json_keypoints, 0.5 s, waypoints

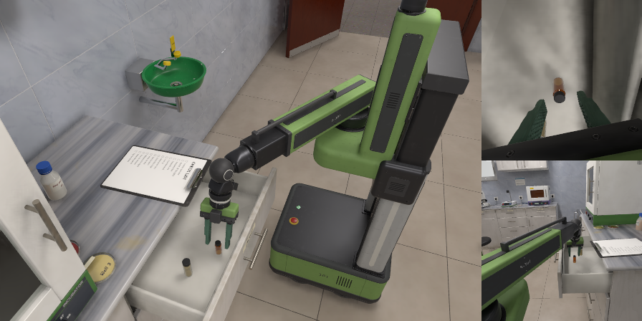R 351 622 66, -3 31 -95, -100 -9 0, 54. Camera 25 1224 1032, 27 -69 -67, -93 -36 -2
{"arm": {"points": [353.9, 584.4, 179.7, 387.4, 625.2, 65.7, 313.8, 618.7, 65.7]}}

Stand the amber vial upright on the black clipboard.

{"arm": {"points": [354.0, 582.5, 149.0, 387.2, 625.2, 35.7, 313.7, 618.6, 35.7]}}
